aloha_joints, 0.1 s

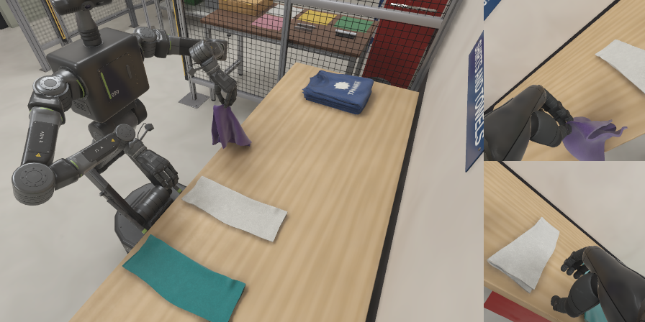R joints 69 54 -101 140 7 -86 97, 374 -164 931, 25 0 -97, 97 -1 25, 47, tips 15 16 124, 21 78 125, 4 78 125, -13 78 122, -28 80 109. L joints 64 51 -52 130 52 -99 63, 419 192 1062, 0 0 -100, -100 -1 0, 0, tips 12 -36 124, 22 -49 125, 4 -51 126, -13 -47 121, -28 -49 110. Torso joints 345. Base. Camera 951 -655 1761, -33 61 -72, 88 47 0
[1.114, 0.883, -0.901, 2.271, 0.902, -1.736, 1.104, 0.00, 0.012, -0.036, 0.124, 0.022, -0.049, 0.125, 0.004, -0.051, 0.126, -0.013, -0.047, 0.121, -0.028, -0.049, 0.110, 1.197, 0.941, -1.763, 2.451, 0.129, -1.497, 1.685, 0.49, 0.015, 0.016, 0.124, 0.021, 0.078, 0.125, 0.004, 0.078, 0.125, -0.013, 0.078, 0.122, -0.028, 0.080, 0.109, 0.345, 0.000, 0.000, 0.000]

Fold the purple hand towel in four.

[1.115, 0.882, -0.901, 2.272, 0.902, -1.738, 1.105, 0.00, 0.021, -0.078, 0.100, 0.018, -0.025, 0.111, 0.005, -0.037, 0.118, -0.013, -0.047, 0.121, -0.028, -0.049, 0.109, 1.197, 0.941, -1.763, 2.451, 0.128, -1.497, 1.686, 0.49, 0.015, 0.016, 0.124, 0.021, 0.078, 0.126, 0.004, 0.079, 0.125, -0.013, 0.078, 0.122, -0.028, 0.080, 0.109, 0.345, -0.028, -0.052, -0.004]
